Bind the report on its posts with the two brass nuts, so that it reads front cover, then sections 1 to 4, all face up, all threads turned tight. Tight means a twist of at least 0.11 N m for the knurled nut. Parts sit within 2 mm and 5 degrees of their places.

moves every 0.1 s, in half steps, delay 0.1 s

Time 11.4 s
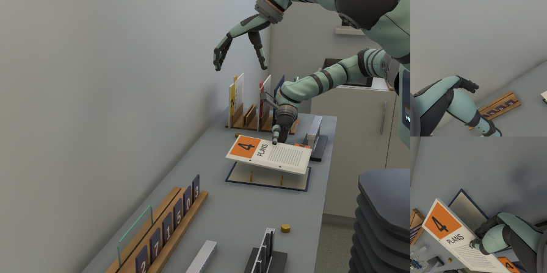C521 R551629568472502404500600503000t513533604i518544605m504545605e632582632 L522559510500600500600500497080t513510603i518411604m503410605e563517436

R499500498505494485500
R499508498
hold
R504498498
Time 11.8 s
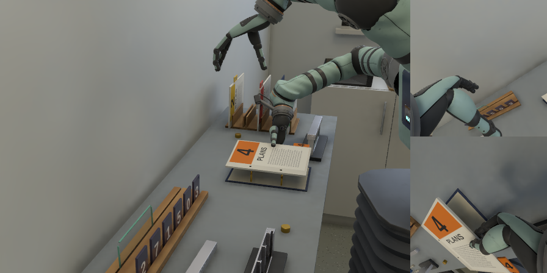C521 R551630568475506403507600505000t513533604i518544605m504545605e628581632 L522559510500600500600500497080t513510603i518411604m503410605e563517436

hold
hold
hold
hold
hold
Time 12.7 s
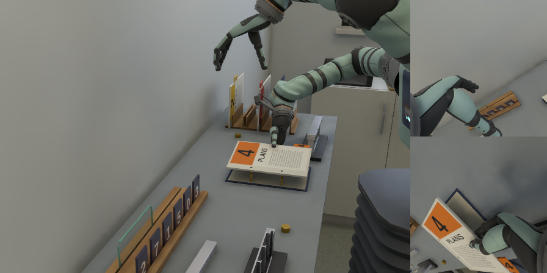C521 R551631568476506403507600505000t513533604i518544605m504545605e628582632 L522559510500600500600500497080t513510603i518411604m503410605e563517436

R501502497
R502502499
R504504498
R504504498
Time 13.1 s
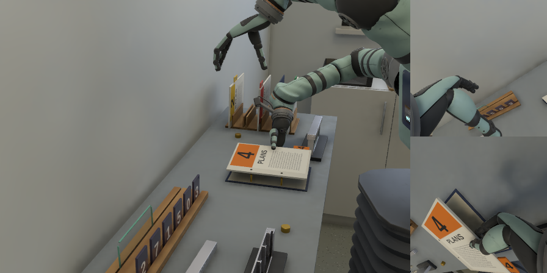C521 R551633568476506403507600505000t513533604i518544605m504545605e628583631 L522559510500600500600500497080t513510603i518411604m503410605e563517436

R502502499
R501500497
hold
hold
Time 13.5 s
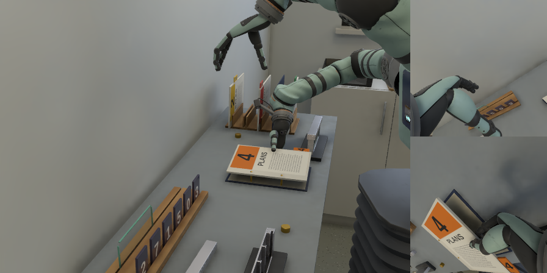C521 R551634568476506403507600505000t513533604i518544605m504545605e628584631 L522559510500600500600500497080t513510603i518411604m503410605e563517436

R502502499501498502500t508539474
R502506499503498501500
R500506496510500498500
R502502495516500496500
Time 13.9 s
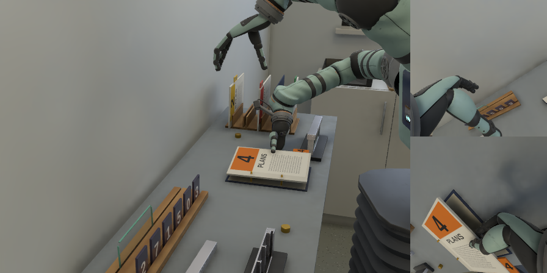C521 R551635568476510403507599509000t513533604i518544605m504545605e627584631 L522559510500600500600500497080t513510603i518411604m503410605e563517436

R503498497512500497500
hold
hold
hold
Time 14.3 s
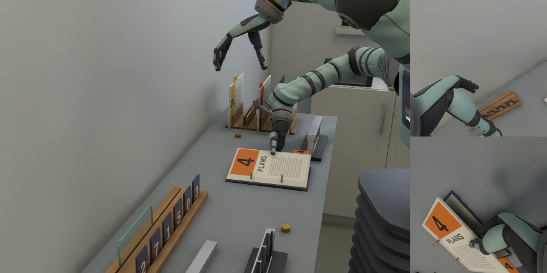C521 R551636567477515404508599514000t513533604i518544605m504545605e626582632 L522559510500600500600500497080t513510603i518411604m503410605e563517436

R501500497512500497500t503522490i498485493m500494497
R501502497524500494500t500499500i500499500m500499500
R501500497526500494500i499501500m500501500
R503496497526500494500t500499500i499501500m500501500
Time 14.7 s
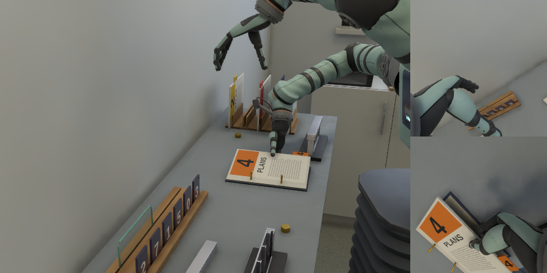C521 R551637567477529407512596527002t513531605i519546606m504546605e622577632 L522559510500600500600500497080t513510603i518411604m503410605e563517436

R502492499526500494500t500499499i499502499m500502499
R502492504522500495500t500498499i500502499m500502499
R505496511514500496500t500492500i500509499m500509500
R506498519t500491500i500512499m499511500
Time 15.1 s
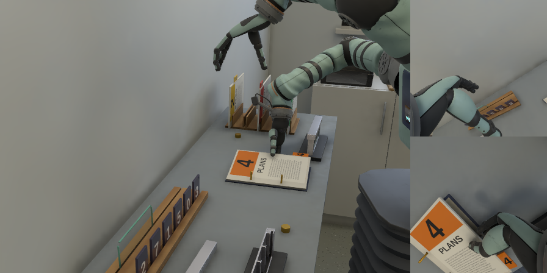C521 R551637569479544413516590541009t513528604i518550605m504551605e619573632 L522559510500600500600500497080t513510603i518411604m503410605e563517436

R506496530i499511499m499508500
R508494540501498502500t500497500i499508499m499503500
R503484549504494505500i500501501
R493472557508486508500i500497501m500499500
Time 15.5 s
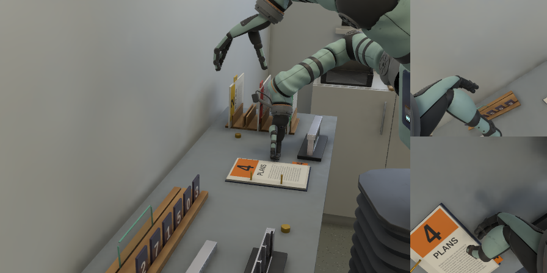C521 R552636578480545413513589543025t513522604i517561604m503558605e622567632 L522559510500600500600500497080t513510603i518411604m503410605e563517436

R480454571511476515500
R468438580514468524500i500497500
R466430575517462530500m500499500e503472497
R464428565518460532500
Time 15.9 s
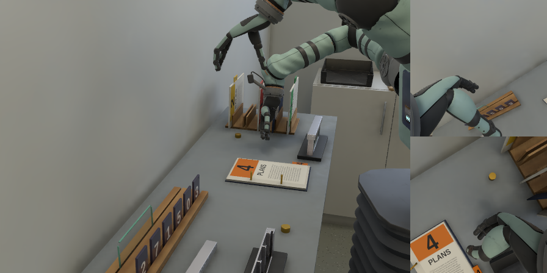C521 R546624595492552415488584552023t513522604i518557605m503557605e623558632 L522559510500600500600500497080t513510603i518411604m503410605e563517436

R466426560518460532500
R471426560519462531500
R481426564524462531500
R491424567528462530500e514482496
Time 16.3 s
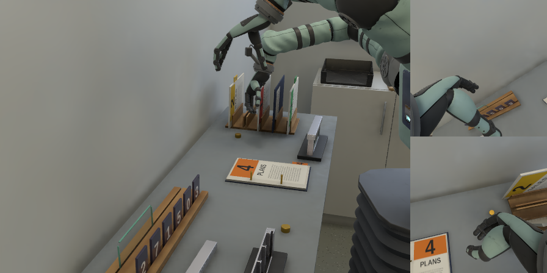C521 R539609610503564423452568555022t513522604i518557605m503557605e624551630 L522559510500600500600500497080t513510603i518411604m503410605e563517436

R506424571530464526500e525526507
R523426577533466523500
R539428579535468522500
R552430578538468519500
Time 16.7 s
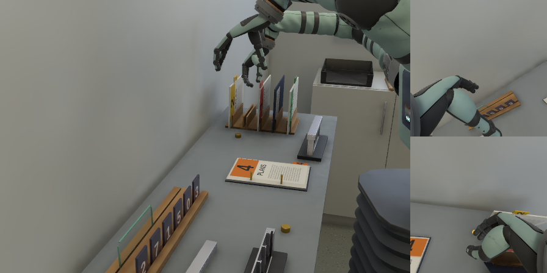C521 R543593628507582443427543553022t513522604i518557605m503557605e631560632 L522559510500600500600500497080t513510603i518411604m503410605e563517436

R567436572539472516500
R579444565541472515500
R591458557543472515500
R601476549542474513500
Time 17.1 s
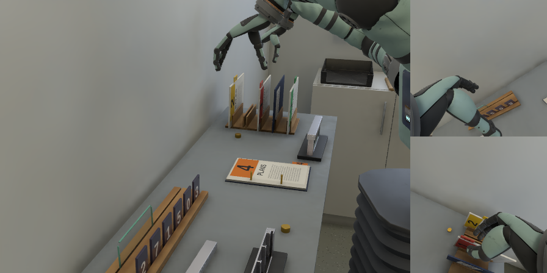C521 R560582644505596473412517545022t513522604i518557605m503557605e641572632 L522559510500600500600500497080t513510603i518411604m503410605e563517436

R600510536539474510500
R591542525534474508500
R560556514524482505500
R528558504512490502500
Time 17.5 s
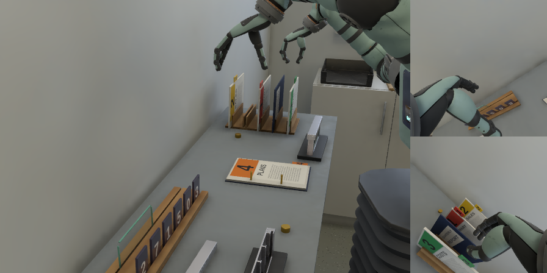C521 R578589652499600498405500531022t513522604i518557605m503557605e652592627 L522559510500600500600500497080t513510603i518411604m503410605e563517436

R507546497
R500532496
R501516497
hold
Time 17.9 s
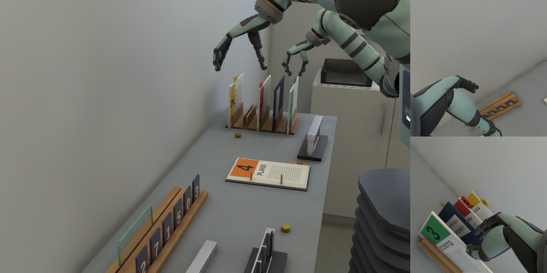C521 R579597652500600500404500529022t513522604i518557605m503557605e653599624 L522559510500600500600500497080t513510603i518411604m503410605e563517436

hold
R503496497502500499500
hold
R501496497
